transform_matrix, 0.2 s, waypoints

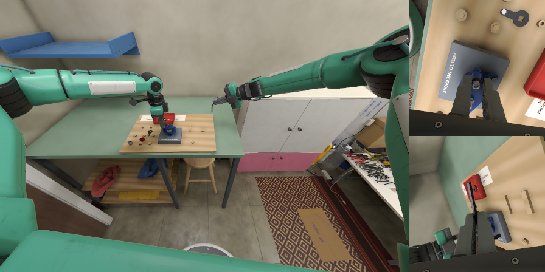R 761 20 178, 21 84 -50, -11 -48 -87, 4. L 641 277 102, 0 0 -100, 97 26 0, 15. Camera 138 10 536, 71 8 -70, 11 -99 0
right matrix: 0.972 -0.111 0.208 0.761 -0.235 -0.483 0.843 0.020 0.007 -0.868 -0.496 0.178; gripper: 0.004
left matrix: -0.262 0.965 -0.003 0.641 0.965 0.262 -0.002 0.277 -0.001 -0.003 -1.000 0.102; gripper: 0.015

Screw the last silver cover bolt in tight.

right matrix: 0.972 -0.111 0.208 0.761 -0.235 -0.483 0.843 0.020 0.006 -0.868 -0.496 0.178; gripper: 0.000
left matrix: -0.244 0.970 0.002 0.641 0.970 0.244 -0.001 0.276 -0.002 0.001 -1.000 0.102
